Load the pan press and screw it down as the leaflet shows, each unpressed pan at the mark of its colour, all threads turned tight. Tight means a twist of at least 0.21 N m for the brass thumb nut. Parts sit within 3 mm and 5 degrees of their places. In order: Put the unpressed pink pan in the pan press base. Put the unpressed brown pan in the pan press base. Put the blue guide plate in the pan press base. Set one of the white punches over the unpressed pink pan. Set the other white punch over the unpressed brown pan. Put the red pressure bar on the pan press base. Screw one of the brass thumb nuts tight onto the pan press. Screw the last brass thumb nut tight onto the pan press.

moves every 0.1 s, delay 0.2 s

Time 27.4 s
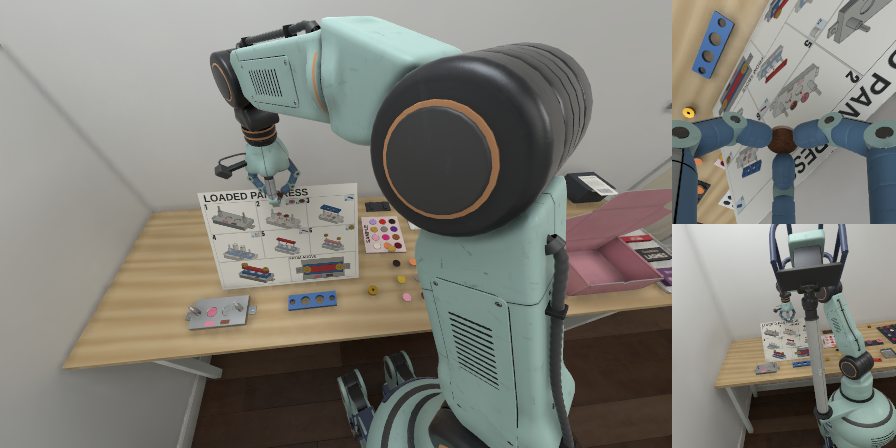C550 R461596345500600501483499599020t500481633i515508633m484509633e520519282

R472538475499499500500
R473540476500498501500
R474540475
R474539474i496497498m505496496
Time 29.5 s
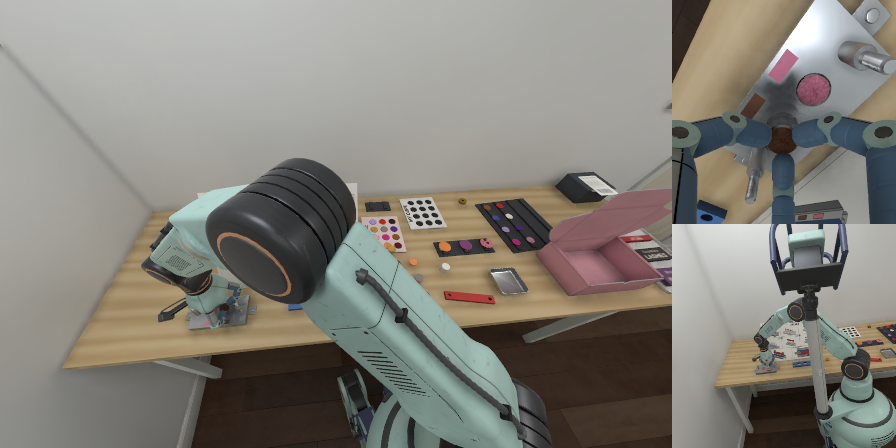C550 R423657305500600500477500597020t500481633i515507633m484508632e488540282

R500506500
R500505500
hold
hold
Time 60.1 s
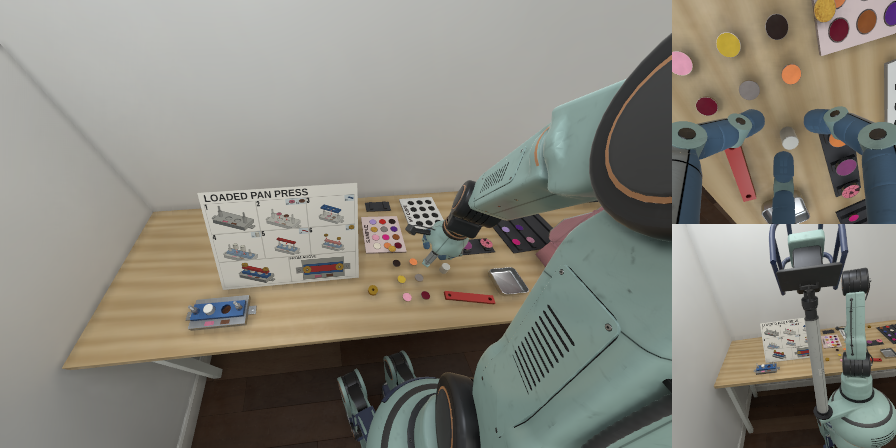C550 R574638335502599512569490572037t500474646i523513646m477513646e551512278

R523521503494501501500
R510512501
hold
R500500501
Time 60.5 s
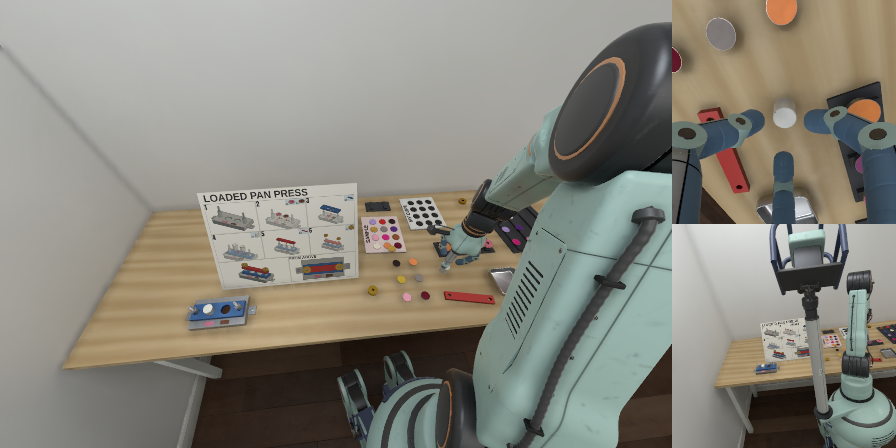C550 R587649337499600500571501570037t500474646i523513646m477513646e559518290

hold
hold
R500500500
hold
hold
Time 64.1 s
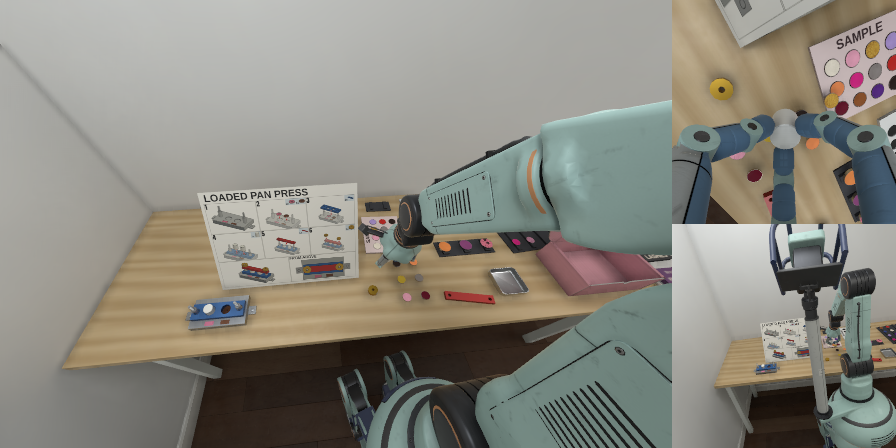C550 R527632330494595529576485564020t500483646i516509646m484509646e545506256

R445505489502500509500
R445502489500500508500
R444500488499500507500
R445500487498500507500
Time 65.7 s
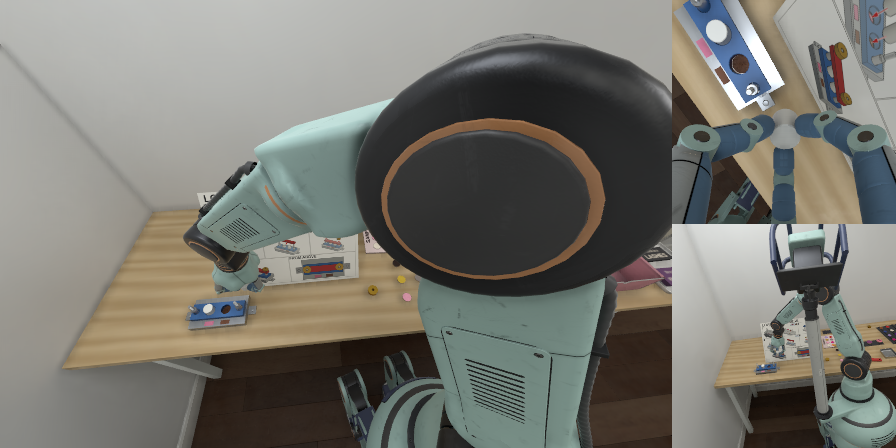C550 R434633308487599507580506560020t500483646i516509646m484509646e512519275

R469532489494501491500
R482529493497500495500
R492520496499500498500
R498509499
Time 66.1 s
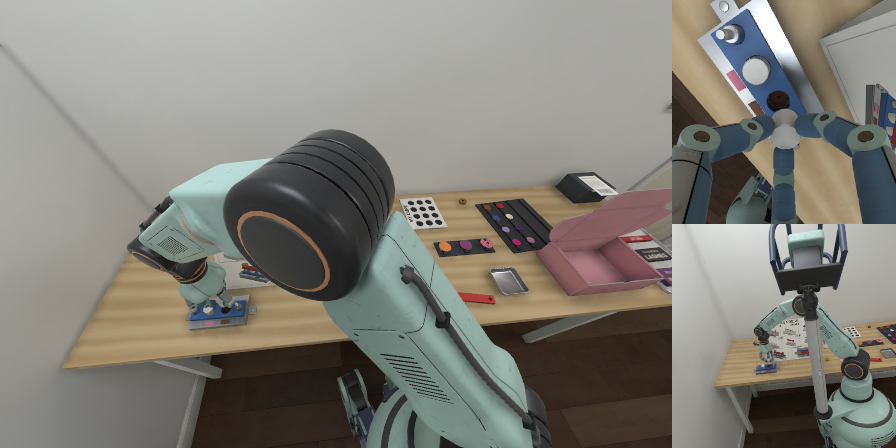C550 R423645304500600500581500559020t500483646i516509646m484509646e493534279

hold
hold
hold
hold
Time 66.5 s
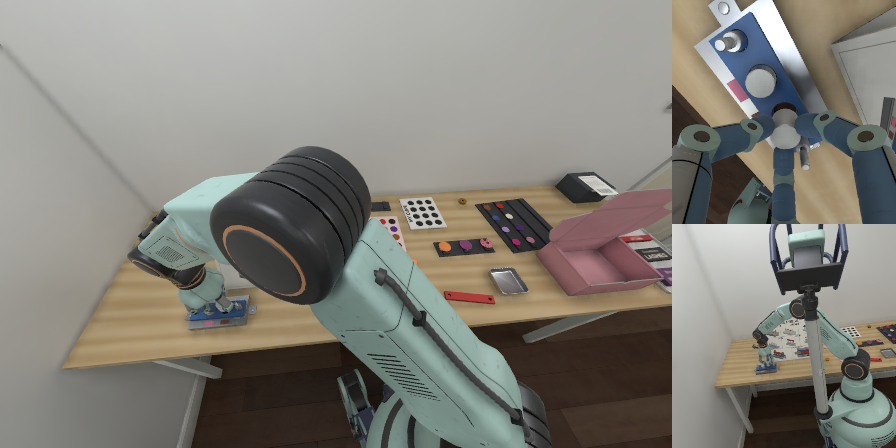C550 R423647304500600500581500558020t500483646i516509646m484509646e492535280

R500504499
R500509499
R500510500
R500508500
R500508500
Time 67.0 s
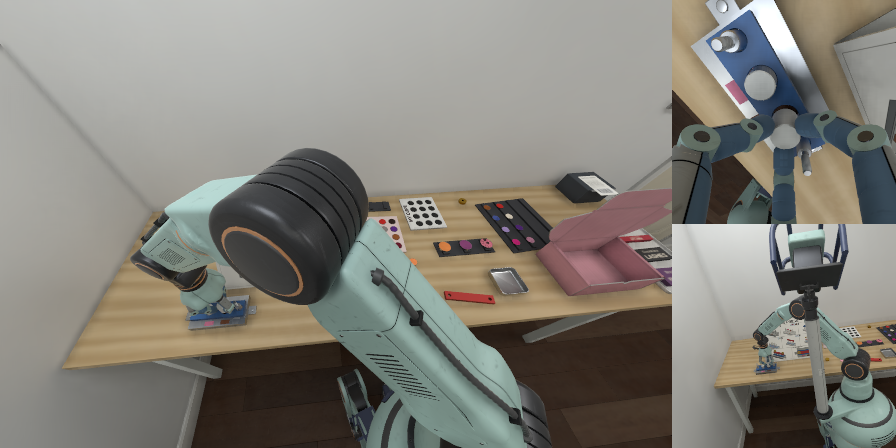C550 R423650304500600500581500558020t500483646i516509646m484509646e491536280

R500508500
R500506500
hold
hold
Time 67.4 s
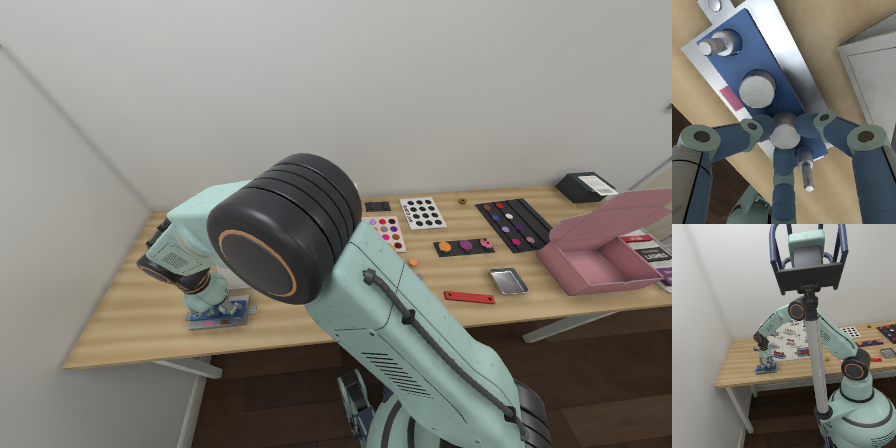C550 R423652304500600500581500559020t500483646i516509646m484509646e489538280

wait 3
Rt500504498i495497498m505497498
Rt500501500i499500500m501500500
Rt500498500i502501500m498501500
Rt500496500i503502500m497502500
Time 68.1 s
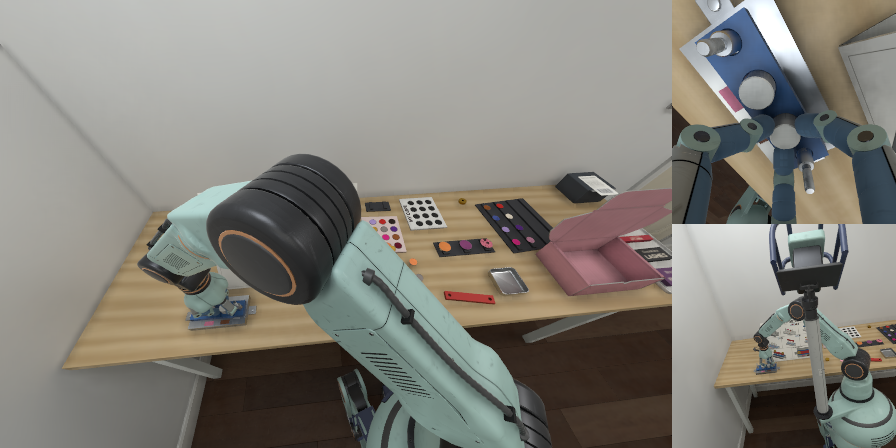C550 R423653304499600500581500559021t500482646i517509646m484509646e489538280

R500500500
Rt500498500
Rt500498500i500500501m499501500
Rm499501500
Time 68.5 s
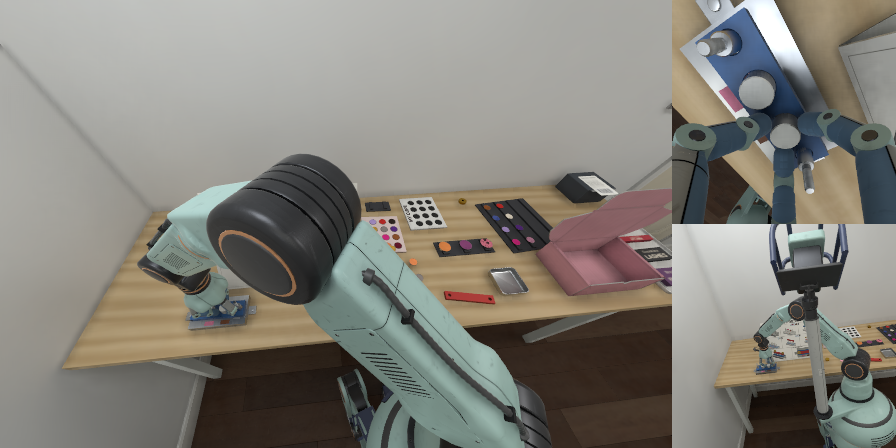C550 R423652304500600500581500559029t500477646i519511647m481511646e489538280

hold
Ri500501500
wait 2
R500492500t500488500i511506500m489506500
R503483500t500487500i512506500m488507500
R514476498502499503500m490506500
R528472496503497506500
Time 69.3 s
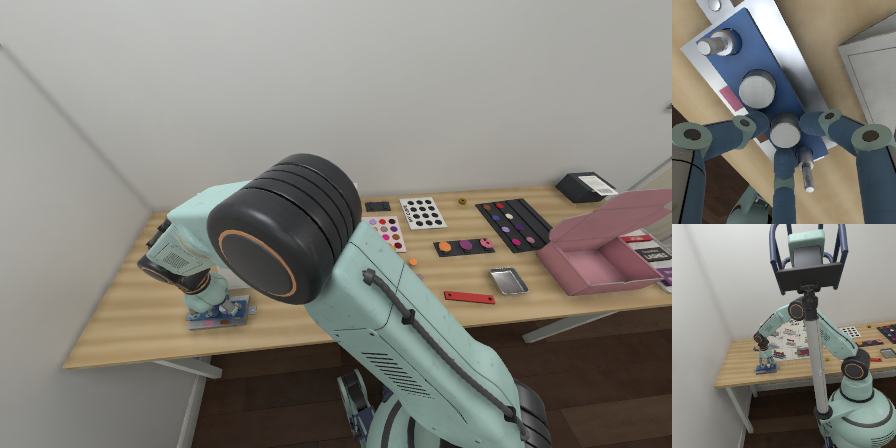C550 R423650304499600500581500558039t500472646i523514647m477514647e491536280

R540472497505496509500
R548475499507495511500
R551481503509495511500
R553486506510494511500
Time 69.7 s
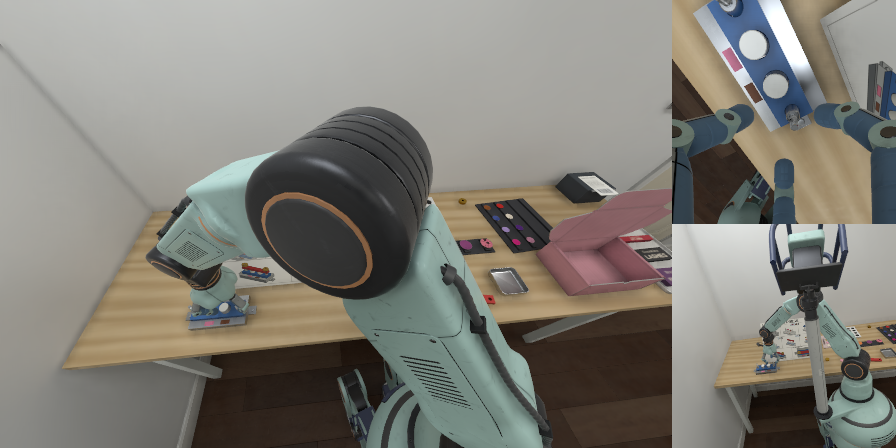C550 R439638303486599507577506563055t500464646i531518647m469518647e510520275

R552492510510494508500
R552495513510494505500
R551498515508494501500
R551501516507494497500
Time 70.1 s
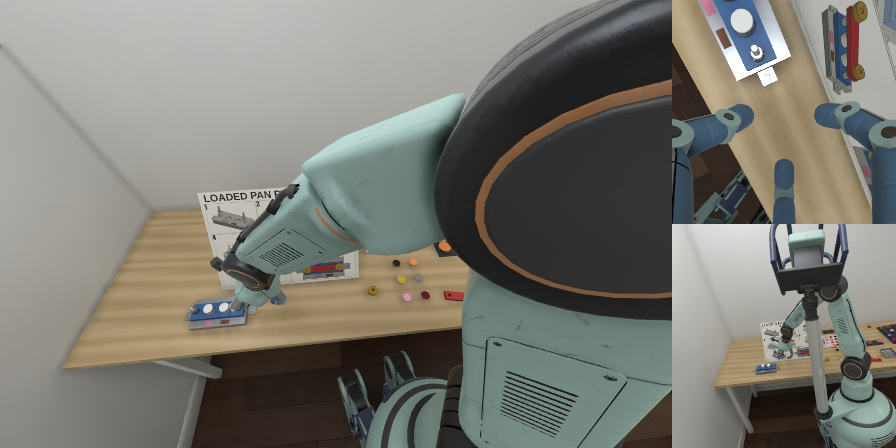C550 R458633307473594519571507570055t500464646i531518647m469518647e532510267

R551503517506494494500
R551503517504493492500
R552504516503493491500
R552504514502493490500
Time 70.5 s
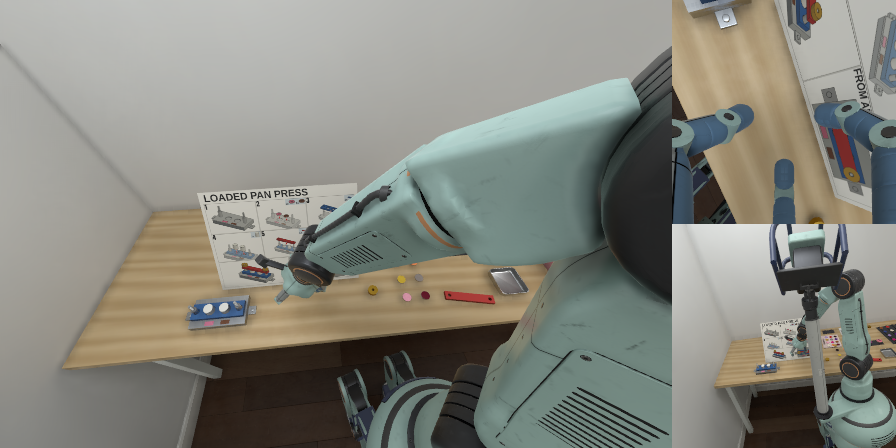C550 R480634313474593525564497577055t500464646i531518647m469518647e541508262

R552503512501493490500
R553503511499493489500
R554501510496493489500
R553500508494493489500
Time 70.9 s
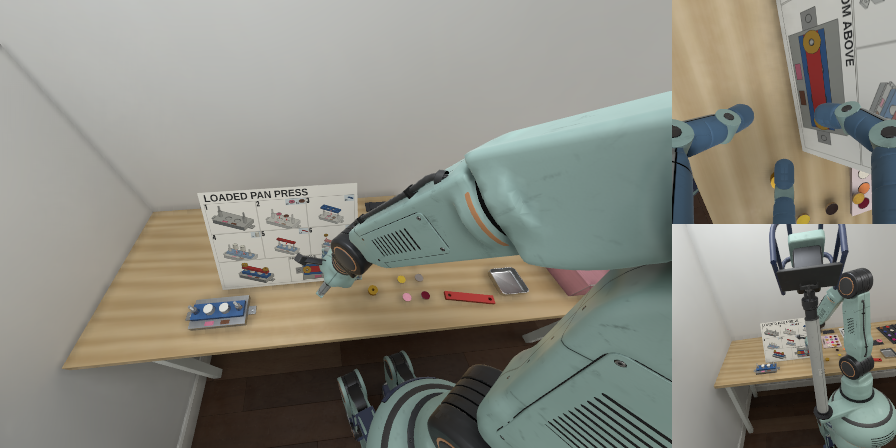C550 R503635319483595525554488583055t500464646i531518647m469518647e545507258

R554497507493493490500
R553494506493493491500
R553492505493492493500
R553491503494492495500
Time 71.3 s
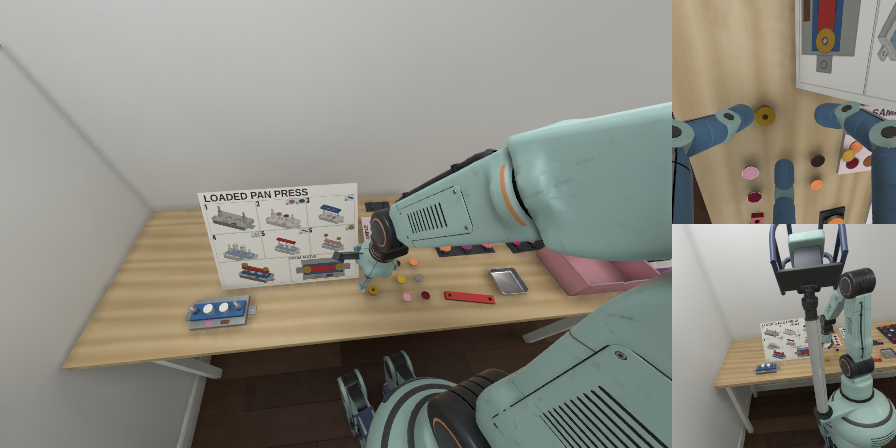C550 R527634321494599515543488590055t500464646i531518647m469518647e545506257

R553491502496493496500
R553493501498494496500
R554496499501493496500
R553501497504493495500
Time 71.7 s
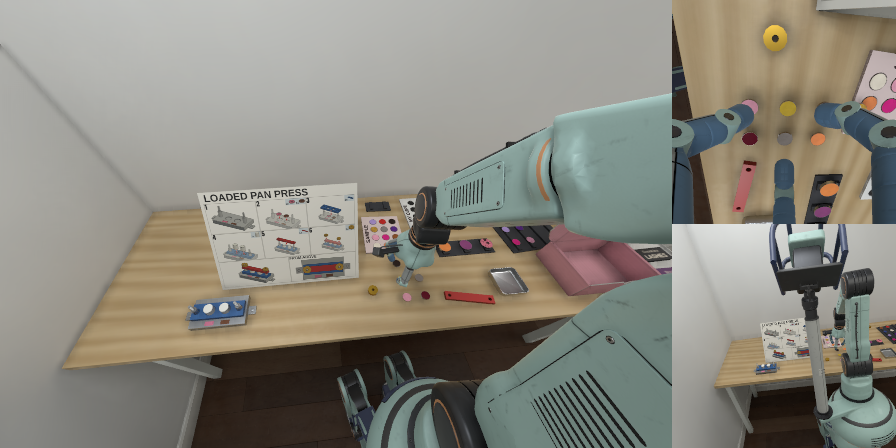C550 R550631322499600508531492595055t500464646i531518647m469518647e544506256

R552508496504494495500
R552514494503494495500
R549520494500495496500
R548526493496495498500
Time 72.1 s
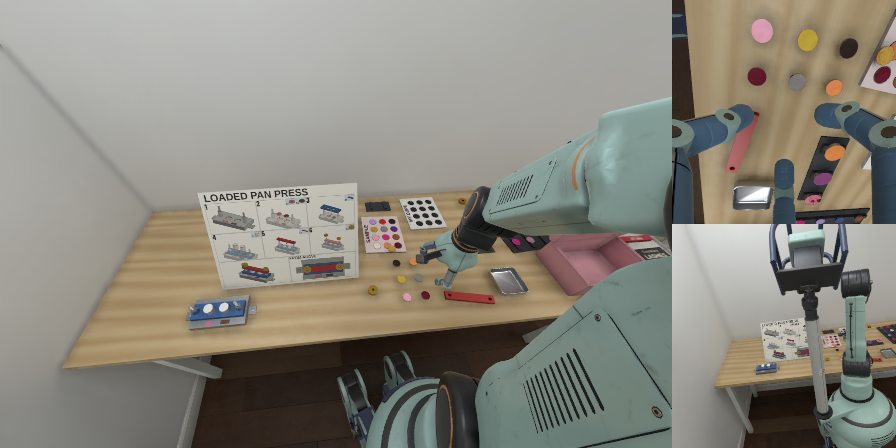C550 R573632320503599513521486597055t500464646i531518647m469518647e545507260

R544531493492495500500
R539533494490495502500
R530530495491497503500
R518523497495499502500
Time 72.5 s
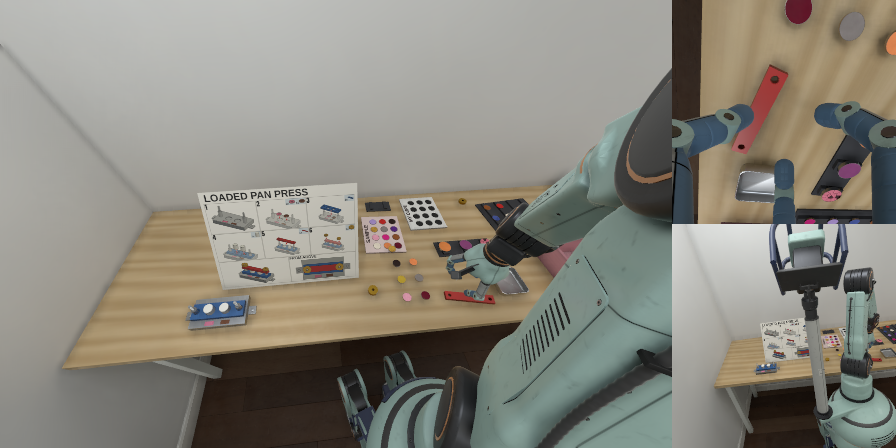C550 R592644317503600507513493599055t500464646i531518647m469518647e557512277

R508514498
R502504500499500500500
R500500500
hold
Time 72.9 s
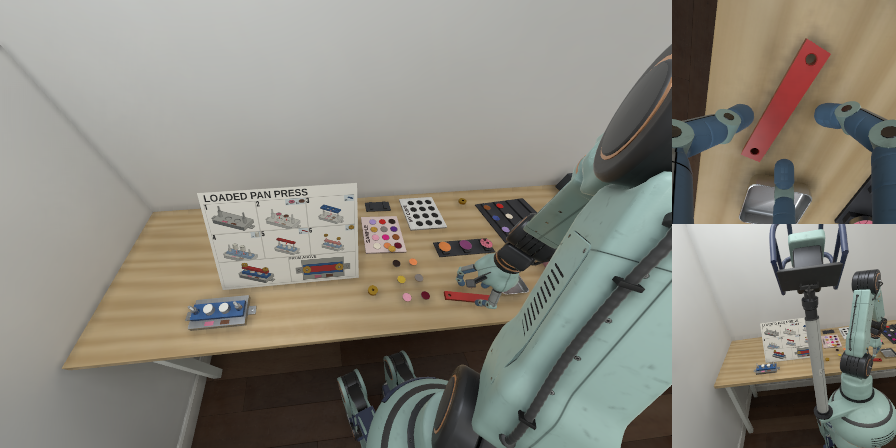C550 R599652315500600500511500599055t500464646i531518647m469518647e564516284

hold
R499506500501499500500
R499513500
R500517500500499499500
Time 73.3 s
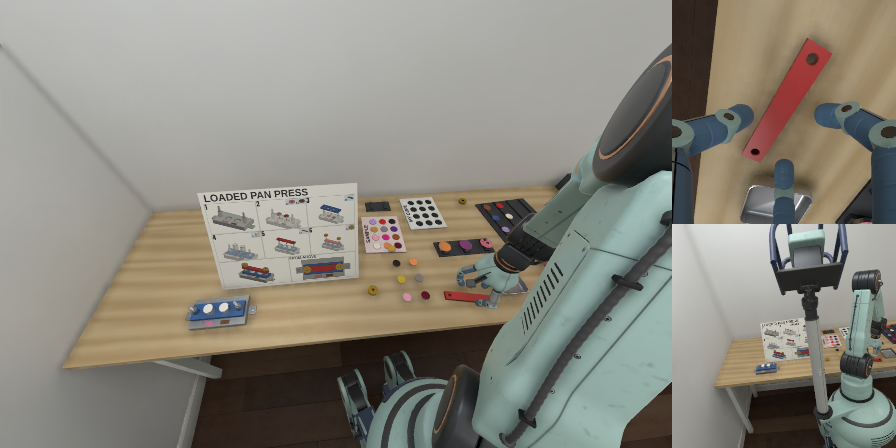C550 R599653315500600500511500599055t500464646i531518647m469518647e564516285

R500517500
R499514500
R500509500
R500505500
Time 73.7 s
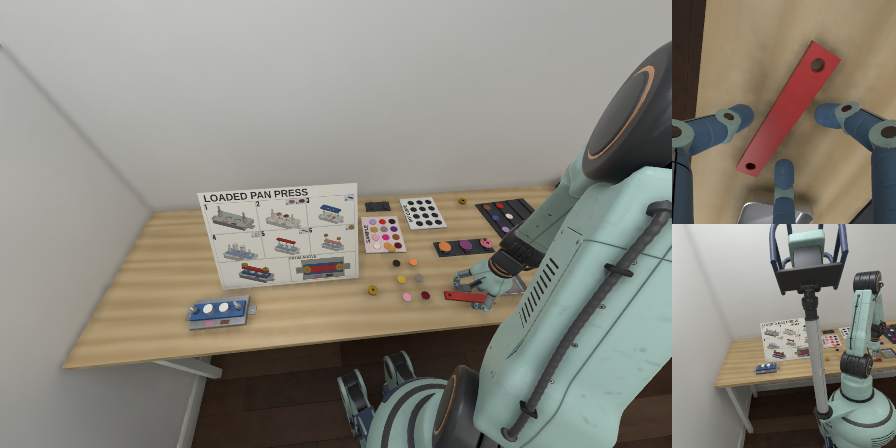C550 R599660315500600500510500600055t500464646i531518647m469518647e567520290

hold
hold
hold
hold
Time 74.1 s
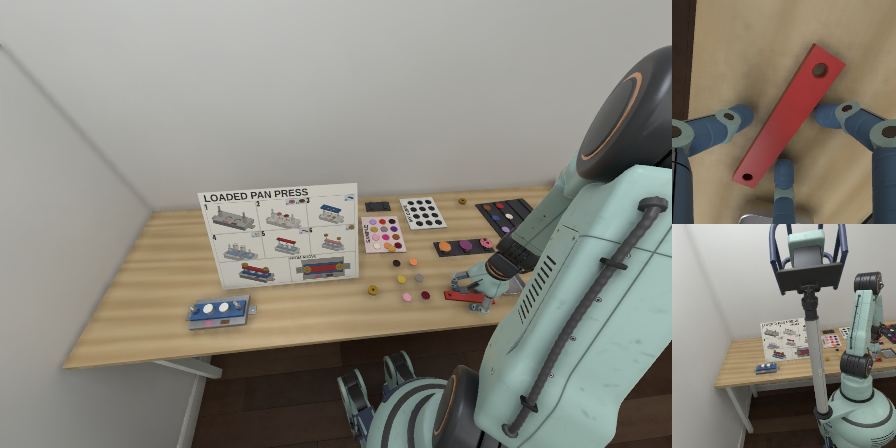C550 R599661315500600500510500600055t500464646i531518646m469518646e568520291

Rt500511500i490495500m510494500
hold
Rt500511500m510494500
Rt500504500i494497500m504497500
Rt500504500i496498500m504497500
Rt500499500i496497500m499500500
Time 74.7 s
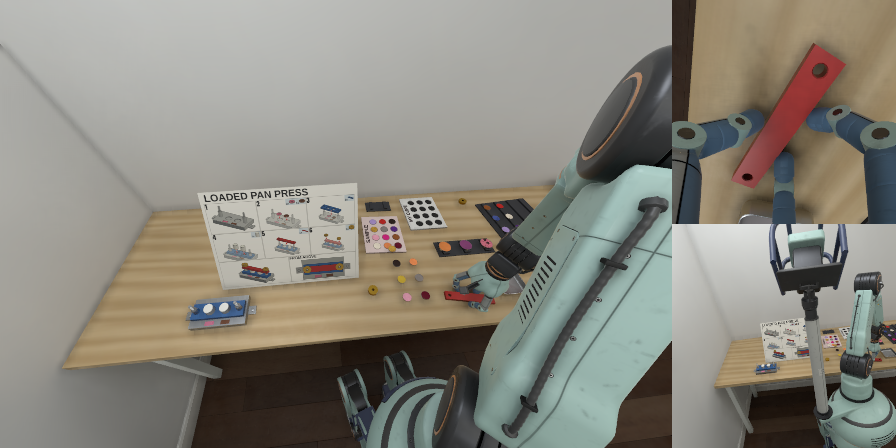C550 R599661315500600500510500600036t500475646i523514646m478513647e568520290

Ri496497500
Rt500503499i497498499m504497499
Rt500507498i493496497m508495497
Rt500507498i494496497
R500497500
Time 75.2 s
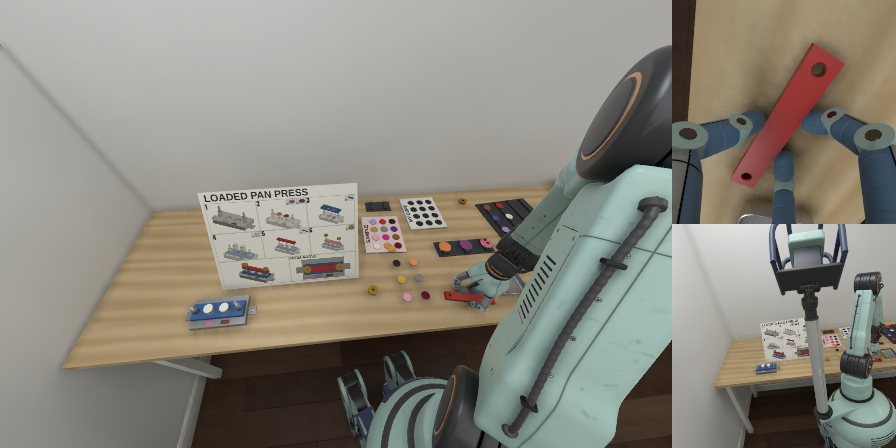C550 R599661315500600500510500600033t500475646i521512646m479512647e568520290

R500489501m503496499
R493478500t500506498i498496499m502496499
R482469499500499500500
R471465498
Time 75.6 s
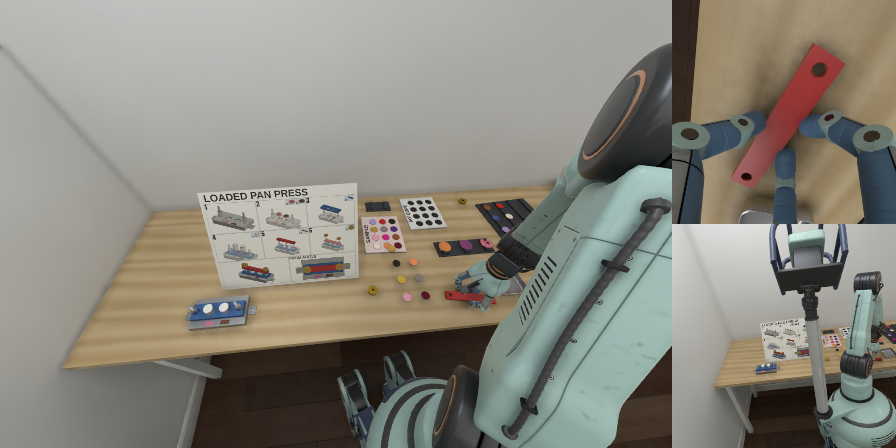C550 R597656315500600500510500600028t500475646i518512645m483512646e564517287

R463464498500499500500
R457469497500499501500
R454474498500499501500i499495499m501495499
R451481498500498501500
